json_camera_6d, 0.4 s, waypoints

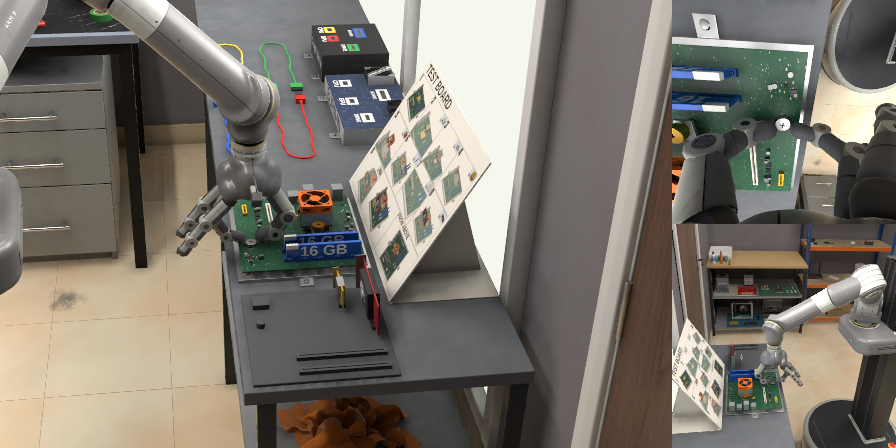R -154 29 2006, -3 85 53, -99 6 -15, 17, tips 0 -21 158, 30 119 162, 0 19 160, -30 118 163. Camera 1106, 3 -85 -52
{"arm": {"position": [-0.154, 0.029, 2.006], "rotation": [0.153, 0.526, -0.837, -0.988, 0.056, -0.145], "gripper": 0.017, "thumb": [0.000, -0.021, 0.158], "index": [0.030, 0.119, 0.162], "middle": [0.000, 0.019, 0.160], "ring": [-0.030, 0.118, 0.163]}}

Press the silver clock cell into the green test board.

{"arm": {"position": [-0.154, 0.026, 2.004], "rotation": [0.153, 0.526, -0.837, -0.988, 0.056, -0.146], "gripper": 0.008, "thumb": [0.000, -0.017, 0.157], "index": [0.030, 0.124, 0.158], "middle": [0.000, 0.013, 0.159], "ring": [-0.030, 0.122, 0.159]}}
